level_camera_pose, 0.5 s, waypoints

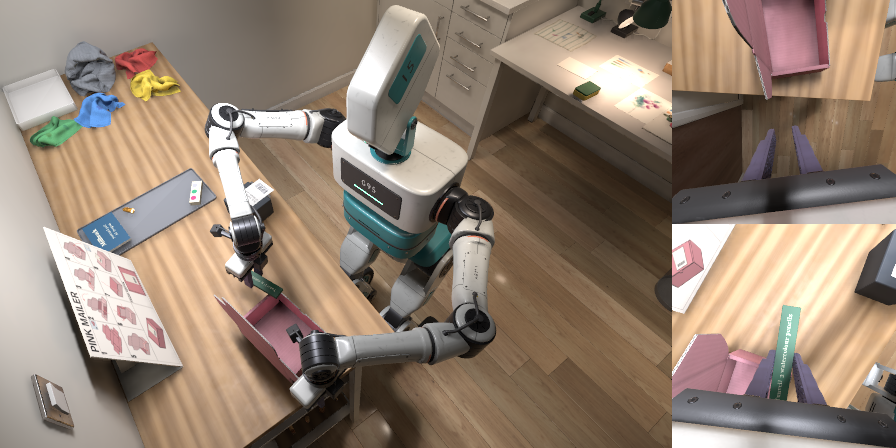R -257 1028 569, -12 99 8, 53 -1 85, 31. L -50 977 246, 0 100 0, 68 0 73, 30. Base. Camera 1157, -2 81 59, 100 3 0
R436757392488599508553499585031 L487744312500600500568500573030 B500500500

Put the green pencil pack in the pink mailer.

R462762365490599510568500573028
